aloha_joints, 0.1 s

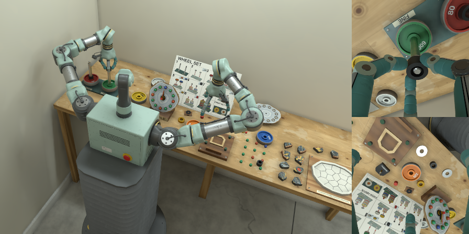R joints 136 63 -103 116 -109 134 86, 354 -326 313, 0 0 -100, -17 99 0, 142, tips 0 -82 147, 71 41 147, -71 41 147. L joints 105 53 -96 85 -123 120 81, 530 369 188, 0 1 -100, 0 100 1, 25, tips 0 24 147, 11 -7 142, -21 -12 147. Torso joints 363. Base. Camera -884 -488 1409, 69 19 -70, 36 -93 10
[1.835, 0.925, -1.670, 1.489, -2.142, 2.091, 1.421, 0.18, 0.000, 0.024, 0.147, 0.011, -0.007, 0.142, -0.021, -0.012, 0.147, 2.374, 1.096, -1.801, 2.032, -1.894, 2.336, 1.505, 1.00, 0.000, -0.082, 0.147, 0.071, 0.041, 0.147, -0.071, 0.041, 0.147, 0.363, 0.000, 0.000, 0.000]

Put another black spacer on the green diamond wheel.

[1.826, 0.937, -1.665, 1.526, -2.160, 2.071, 1.455, 0.07, 0.000, 0.016, 0.144, 0.011, -0.006, 0.143, -0.014, -0.001, 0.143, 2.375, 1.096, -1.801, 2.032, -1.894, 2.336, 1.505, 1.00, 0.000, -0.082, 0.147, 0.071, 0.041, 0.147, -0.071, 0.041, 0.147, 0.363, 0.000, 0.000, 0.001]
